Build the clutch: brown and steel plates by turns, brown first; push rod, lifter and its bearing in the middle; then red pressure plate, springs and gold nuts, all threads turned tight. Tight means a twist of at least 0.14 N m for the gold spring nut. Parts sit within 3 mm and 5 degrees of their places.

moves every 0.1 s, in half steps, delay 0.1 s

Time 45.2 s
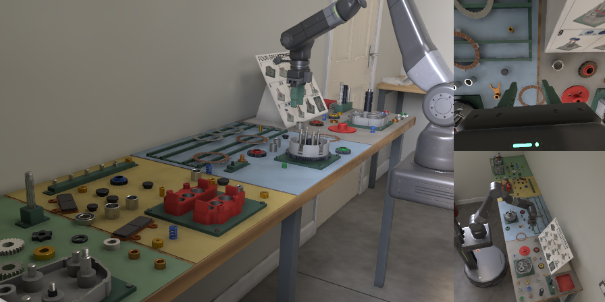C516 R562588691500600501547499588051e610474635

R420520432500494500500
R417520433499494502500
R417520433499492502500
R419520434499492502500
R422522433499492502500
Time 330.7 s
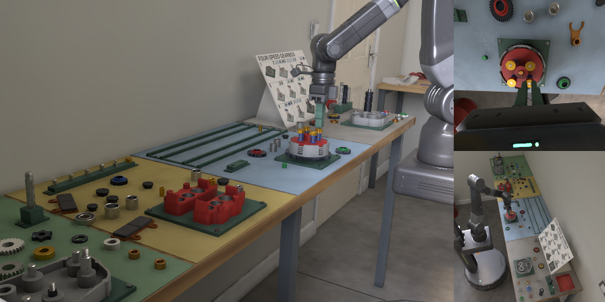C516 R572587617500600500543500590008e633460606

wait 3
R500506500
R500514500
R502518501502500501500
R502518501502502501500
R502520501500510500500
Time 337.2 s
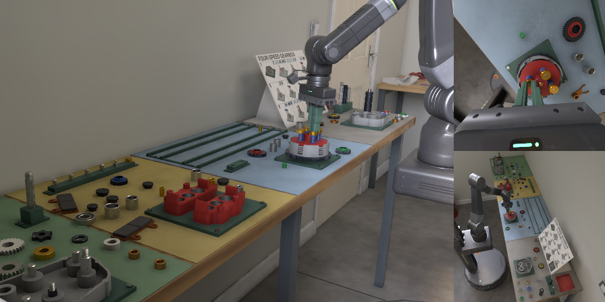C516 R567589609500600500434500575008e629462603

R500520500500398500500
R500520500500400500500
R500520500500400500500
R500520500500398500500
R500520500500398500500
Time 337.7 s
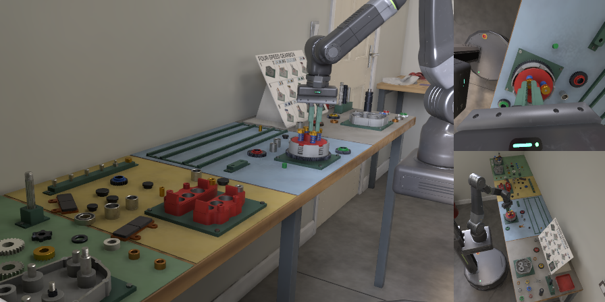C516 R567589609500600500401500490008e629462603

R500520500500398500500
R500520500500398500500
R500520500500398500500
R500520500500398500500
R500520500500400500500
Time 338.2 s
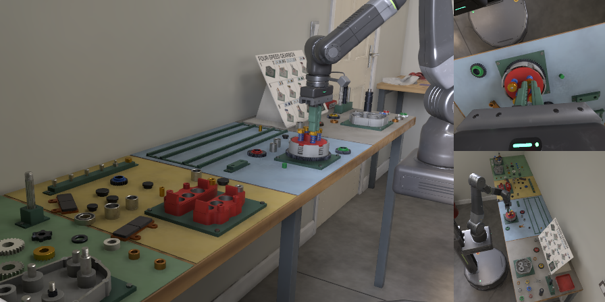C516 R567589609500600500459500409008e629462603

R500520500500408500500
hold
R500522500500500500500
R500522500500522500500
R500522500500532500500
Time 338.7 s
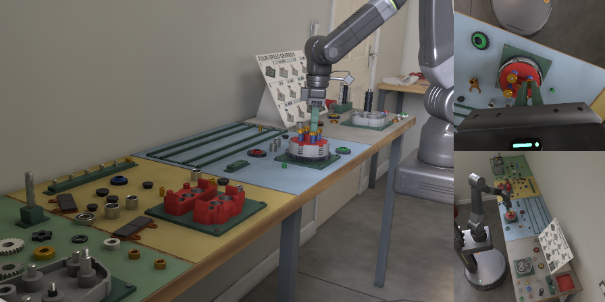C516 R567589609500600500481500402008e629462603

R500522500500560500500
R500522500500590500500
R500522500500604500500
R500522500500608500500
R500522500500608500500
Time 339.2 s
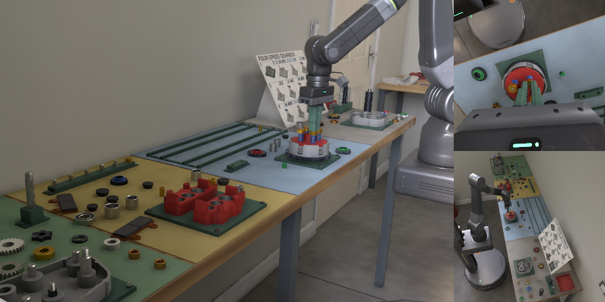C516 R567589609500600500417500445008e629462603

R500522500500608500500
R500522500500608500500
R500522500500608500500
R500522500500608500500
R500522500499608502500
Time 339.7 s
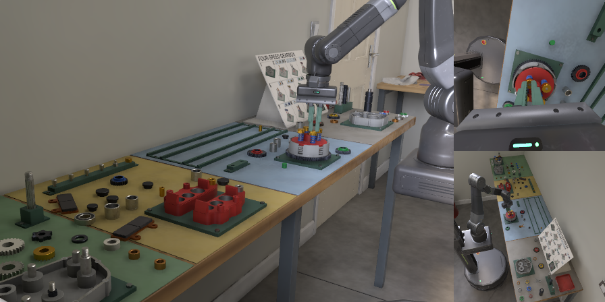C516 R567589609500600500409500541008e629462603

R500522500500608500500
R500522500500608500500
R500522500500608500500
R500522500500608500500
R500522500500608500500
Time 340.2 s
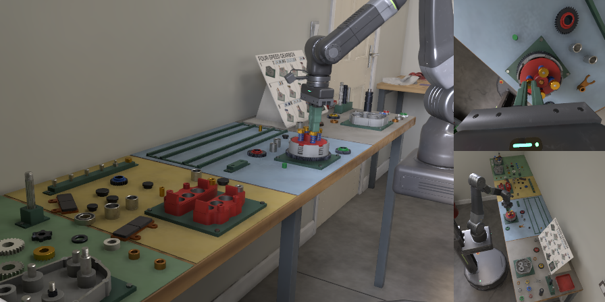C516 R567589609500600500486500599008e629462603

R500522500500606500500
R500522500500606500500
R502522501500608500500
R502522501500608500500
R502522501500608500500
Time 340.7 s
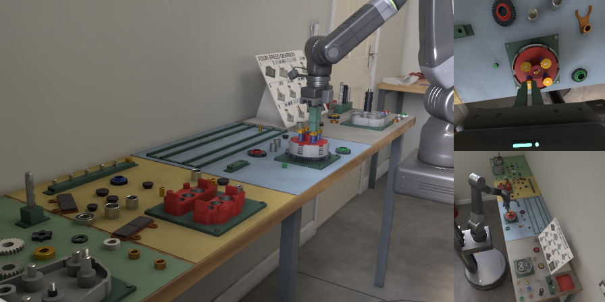C516 R567589609500600500575500566008e629462603

R502522501500608500500
R502520501500608500500
R502520501498608499500
R502520501500608500500
R502520501500608500500
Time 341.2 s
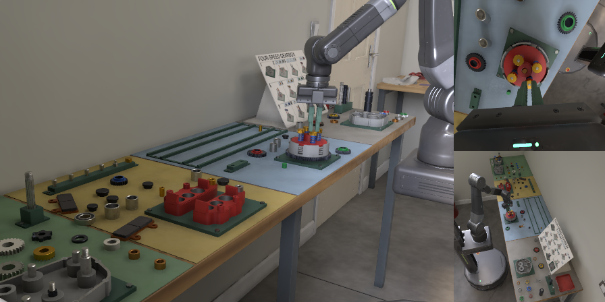C516 R567589609500600500596500471008e629462603

R502520501500608500500
R502520501500608500500
R502520501500600500500
R502512501500564500500
R502504501
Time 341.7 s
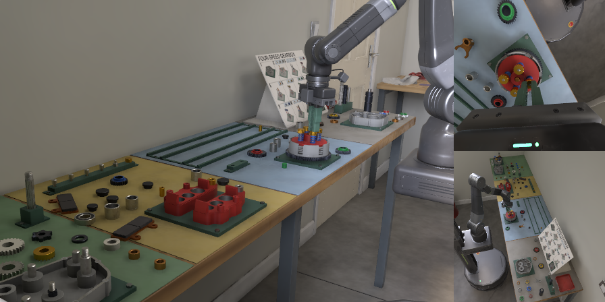C516 R567589609500600500541500409008e629462603

R502494501
R502486501
hold
hold
R500500500
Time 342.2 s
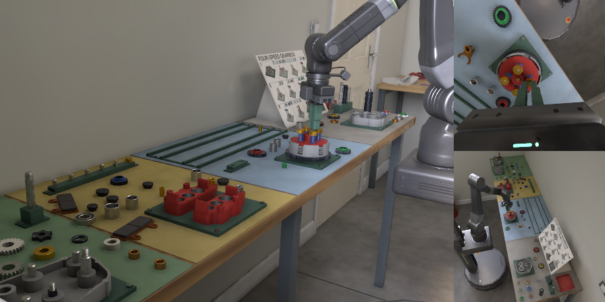C516 R567587609500600500539500408008e631461603

hold
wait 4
R501498506500482500500
R501498510500458500500
R499500513500430500500
R498500518500408500500
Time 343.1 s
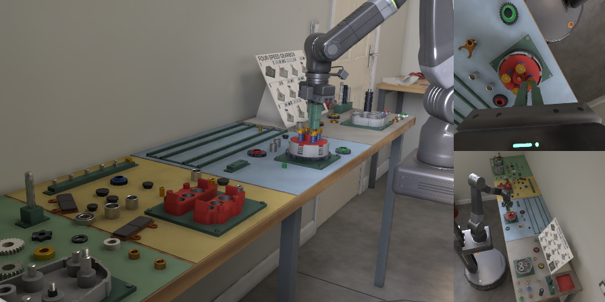C516 R567587610500600500558500419008e630461604

R498500522500398500500
R497498524500394500500
R496498521500392500500
R496500521500392500500
R498502522500392500500
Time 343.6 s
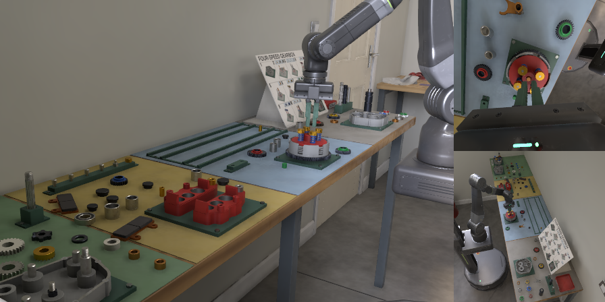C516 R566587616500600500600500503008e629462606

R498502522500392500500
R498502522500392500500
R499500521500398500500
R499500516500422500500
R500500512500446500500
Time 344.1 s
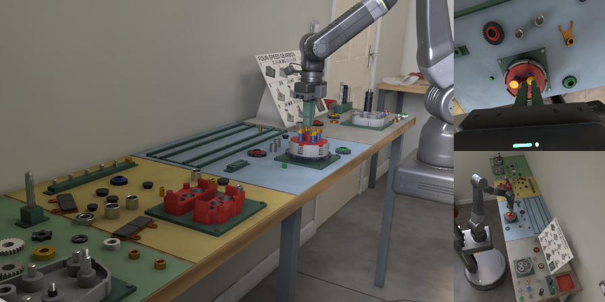C516 R564587622500600500554500584008e627462608

R500500504500472500500
hold
hold
R502498501500500500500
hold
hold
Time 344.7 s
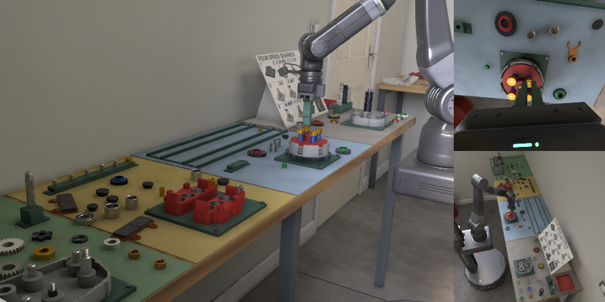C516 R564587623500600500538500593008e627462608

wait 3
R502508501
R502516501502498501500
R502520501
R503518499500494500500
R503520499500460500500
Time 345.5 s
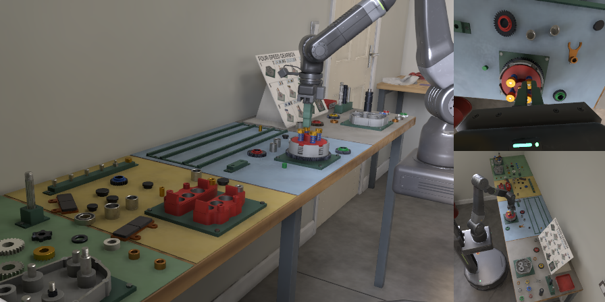C516 R564589623499600500535500594008e626463608

R503520499500422500500
R503520499501406498500
R503520499501402498500
R503520499501402498500
R503522499501402498500
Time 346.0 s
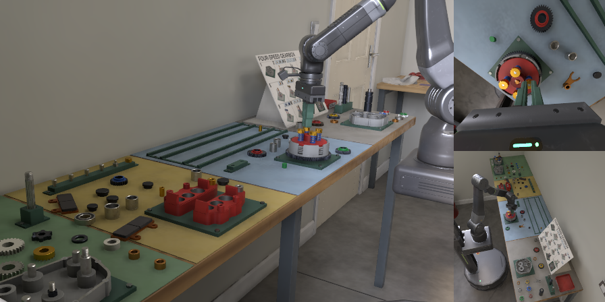C516 R564589623499600500447499585008e626463608

R503522499501402498500
R502522501501402498500
R502522501500402500500
R502522501500402500500
R502522501500400500500
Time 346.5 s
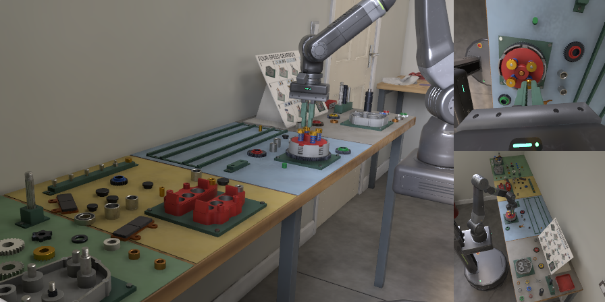C516 R564589623500600500402500518008e626463608

R502522501501400498500
R502522501500402500500
R502522501500402500500
R502522501500402500500
R502522501500402500500
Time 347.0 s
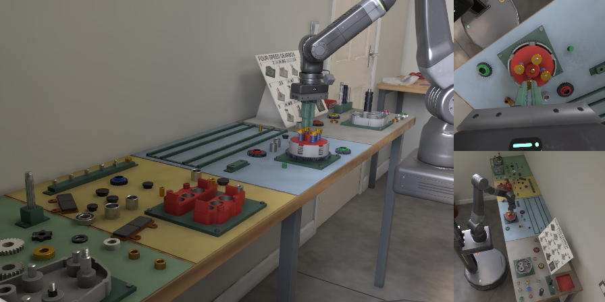C516 R564589623500600500426500433008e626463608

R502522501500402500500
R502522501500410500500
hold
R502522501500500500500
R502524501500522500500
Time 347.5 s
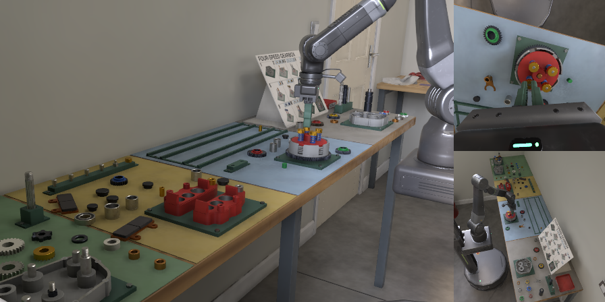C516 R564589623499600500469500405008e626463608

R502524501500532500500
R502524501498560499500
R502524501498590499500
R502524501501604498500
R502524501500608500500
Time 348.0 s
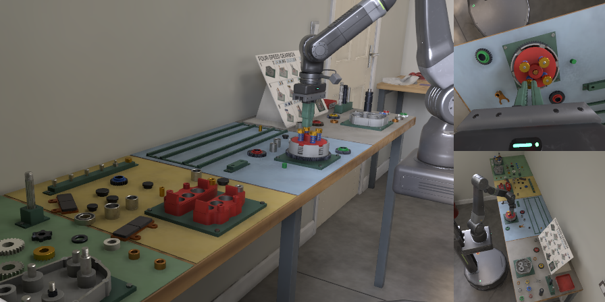C516 R564589623500600501415500448008e626463608

R502524501498608499500
R502524501498608499500
R502524501500608500500
R502524501500608500500
R502522501500608500500
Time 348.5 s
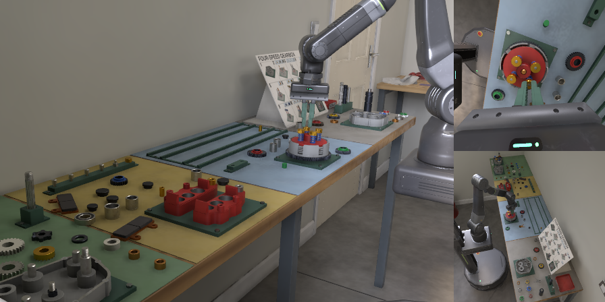C516 R564589623500600500410500545008e626463608

R502522501500608500500
R502522501500606500500
R502522501500606500500
R502522501500608500500
R503522499500608500500
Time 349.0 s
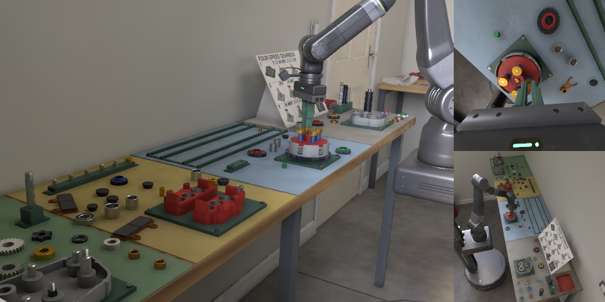C516 R564589623500600500479500598008e626463608

R503522499500608500500
R503522499500608500500
R503522499500608500500
R503522499498608499500
R503522499498608499500
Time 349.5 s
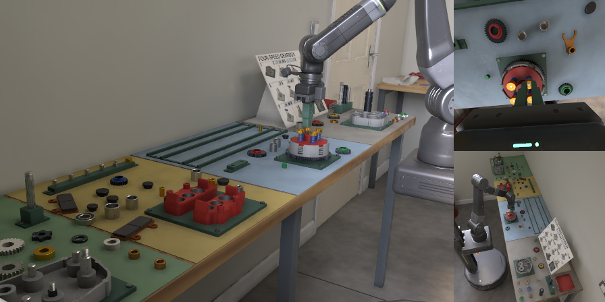C516 R564589623499600500572500570008e626463608

R503522499500608500500
R501522498500606500500
R500522500498606499500
R500522500498608499500
R500522500500608500500
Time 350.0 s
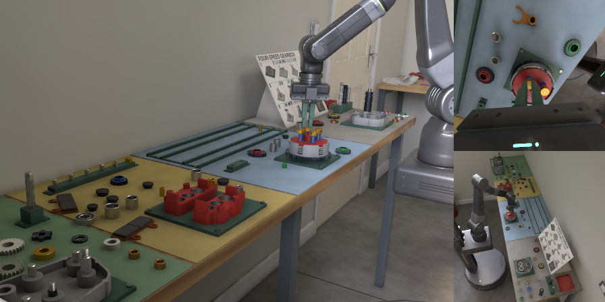C516 R564589623500600500595500468008e625463608

R500522500500608500500
R500522500500608500500
R500522500500610500500
R500520500500602500500
R500514500500564500500
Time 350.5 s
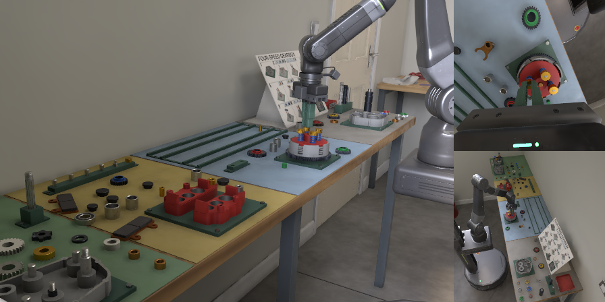C516 R564589623500600500536500407008e626463608

R500504500500524500500
R500496500
R500488500
R502488501
hold
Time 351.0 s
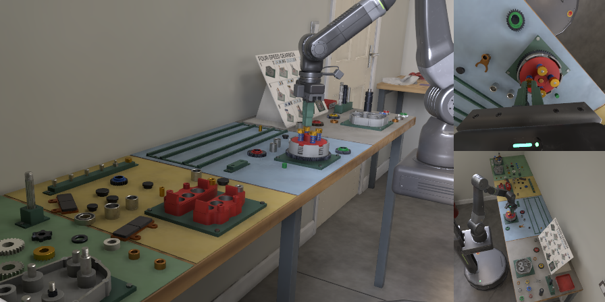C516 R564587623500600500526500403008e627462608

hold
hold
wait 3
R501500498500482500500
R498500496500460500500
R497498493500432500500
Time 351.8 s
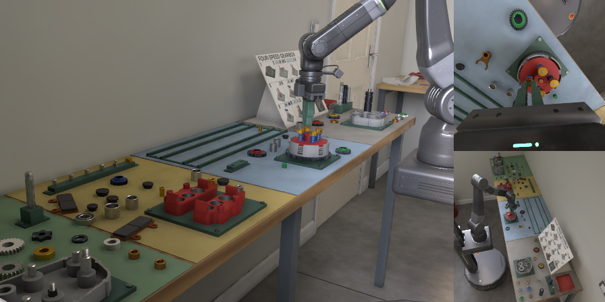C516 R564587622500600500546500411008e627462608

R495498492500410500500
R497498491500398500500
R497500491500394500500
R497500491500394500500
R494498491500394500500
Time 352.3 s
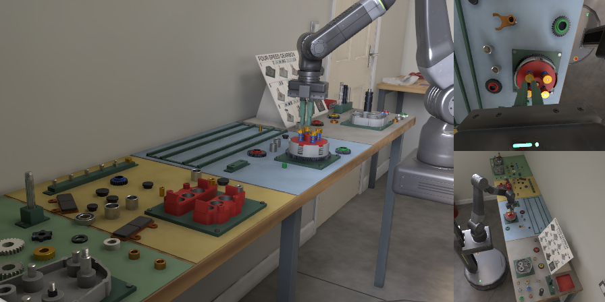C516 R562587619500600500599500487008e626463607

R494498491500394500500
R495500490500394500500
R495500490500394500500
R497500491500394500500
R495502492500394500500
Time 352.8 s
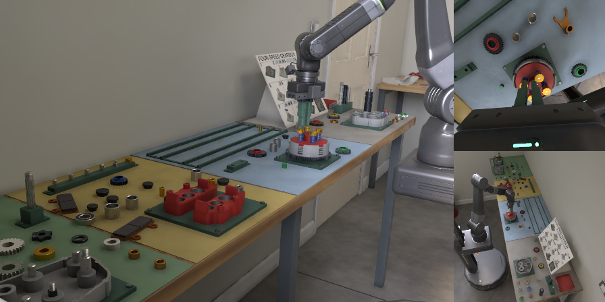C516 R561587617500600500571500570008e625463606

R495502492500394500500
R495500490500396500500
R497500491500402500500
R497500493500422500500
R498500496500446500500
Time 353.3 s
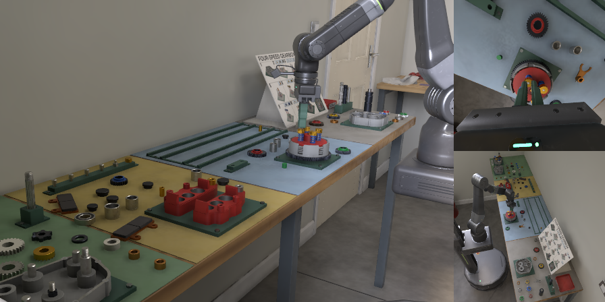C516 R559587614500600500483500599008e624463605

R501500498500472500500
hold
R502498501
hold
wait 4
R502508501
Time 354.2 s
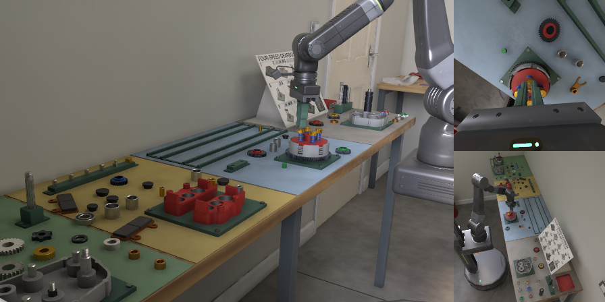C516 R559587614500600500476500597008e624464604

R504516500
R504518500
R503518499
R502520501499510497500
R502520501499522497500
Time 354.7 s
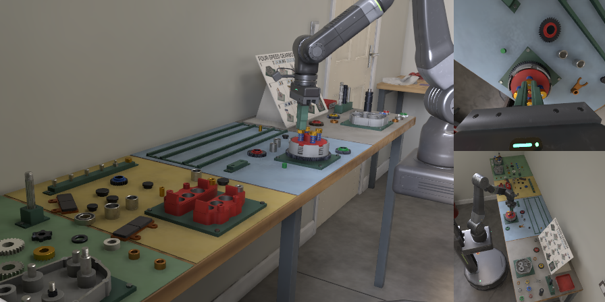C516 R559589614500600500479500598008e622464604

R502520501501526498500
R503520499500532500500
R503520499500562500500
R503520499500592500500
R503520499499606497500
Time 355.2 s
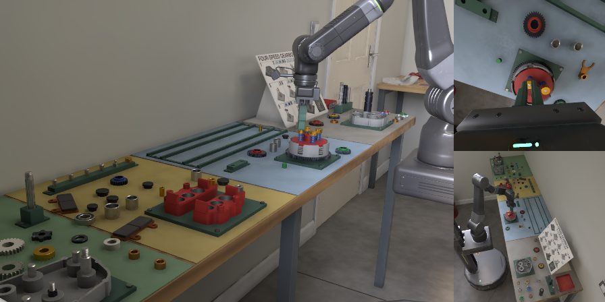C516 R559589614499600500528500596008e623464604

R503520499498608499500
R503520499500608500500
R503520499500610500500
R503520499498610499500
R503520499498608499500
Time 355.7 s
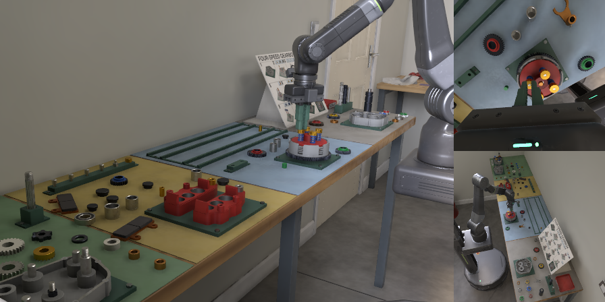C516 R559589614500600500596500527008e623464604

R503520499500608500500
R503520499500610500500
R503520499498610499500
R503520499498610499500
R503520499500610500500
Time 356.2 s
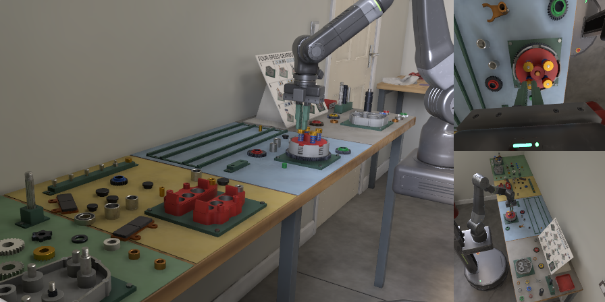C516 R559589614500600500573500432008e623464605

R501518498501602498500
R501512498500564500500
R500504500500524500500
R499494502
R500488500
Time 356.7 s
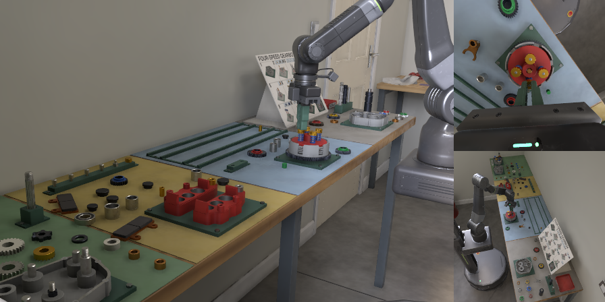C516 R559589614501600500533500406008e623464604

R502488501
hold
hold
hold
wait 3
R507500500500482500500
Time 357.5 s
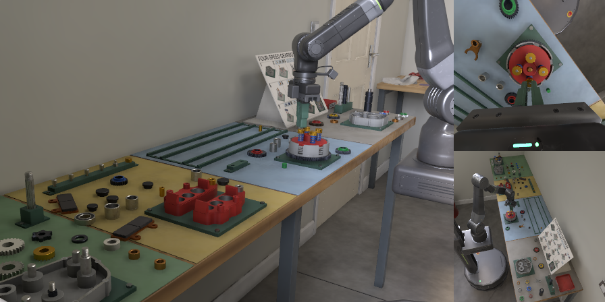C516 R559587614500600500533500406008e624464605

R515498503499458502500
R523498505499432502500
R532498506500410500500
R534500506500398500500
R536500507500394500500
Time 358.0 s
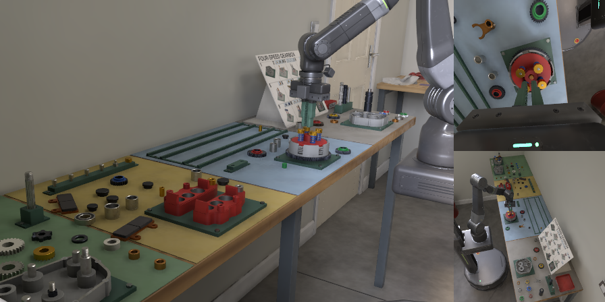C516 R566587616500600500590500456008e629462605

R533500507500394500500
R532500506500400500500
R526502505500422500500
R518502505500446500500
R509500504500472500500
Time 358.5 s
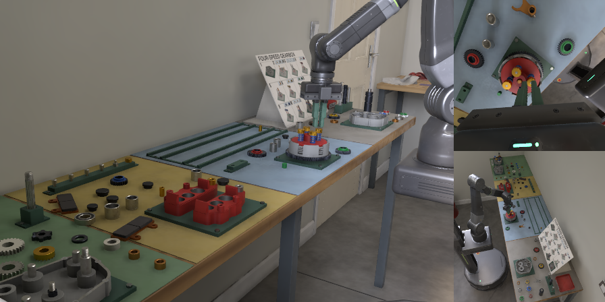C516 R572587617500600500597500525008e634460606

hold
hold
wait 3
R500508500
R500516500
R502518501
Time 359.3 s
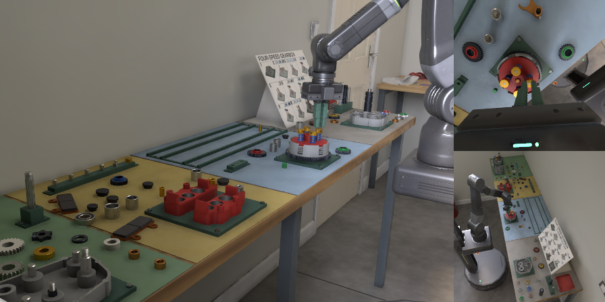C516 R572589617500600500596500528008e632460606

R502518501500502500500
R502520501501510498500
R502520501501522498500
R502520501500526500500
R502520501498532499500
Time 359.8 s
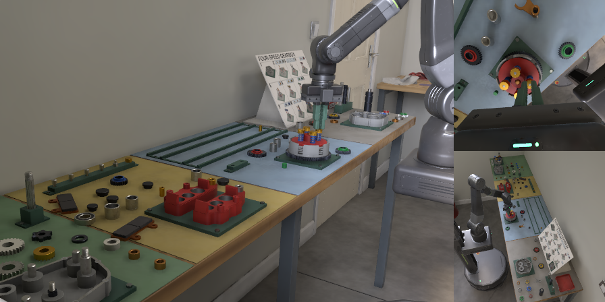C516 R572589617500600500598500519008e632461606

R502520501498554499500
R503520499500578500500
R503520499500588500500
R503520499500592500500
R500520500500592500500
